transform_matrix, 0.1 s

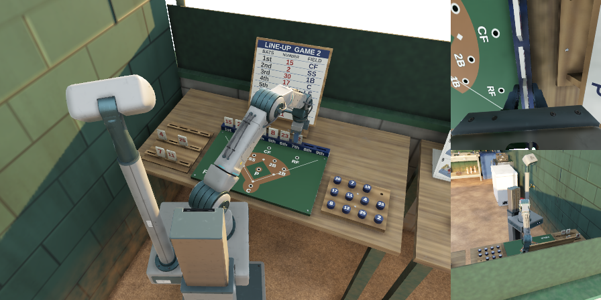R 569 -368 875, 0 0 -100, 93 -37 0, 26. Base. Camera -600 -130 1990, 70 7 -71, 4 -100 -5
matrix: 0.369 0.929 0.002 0.569 0.929 -0.369 0.002 -0.368 0.003 0.001 -1.000 0.875; gripper: 0.026
base: 0.000 0.000 0.000

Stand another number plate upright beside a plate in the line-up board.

matrix: 0.370 0.929 0.003 0.569 0.929 -0.370 0.003 -0.368 0.003 0.002 -1.000 0.876
